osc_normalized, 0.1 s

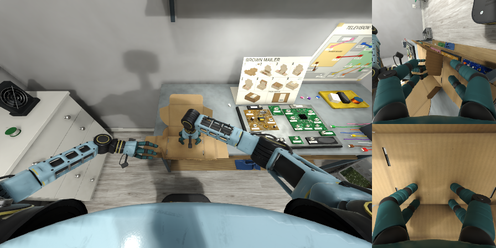R 444 -22 18, 4 0 -100, 2 100 0, 61, tips 19 -38 131, 19 39 131, -19 38 131, -19 -38 131. L 354 169 67, 1 -89 -46, 3 46 -89, 59, tips 18 38 131, 19 -37 131, -19 -38 131, -19 38 131. Base. Head 0 56. Camera 122 1 668, 56 0 -83, 0 -100 0

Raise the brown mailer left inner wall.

[0.000, 0.000, 0.000, 0.000, 0.000, 0.000, 0.18, 0.000, 0.000, 0.000, 0.000, 0.000, 0.000, 0.000, 0.000, 0.000, 0.000, 0.000, 0.000, -0.059, 0.056, -0.048, 0.000, 0.000, 0.000, -0.06, 0.000, 0.000, 0.000, 0.000, 0.000, 0.000, 0.000, 0.000, 0.000, 0.000, 0.000, 0.000, 0.000, 0.000, 0.000, 0.000, 0.000]
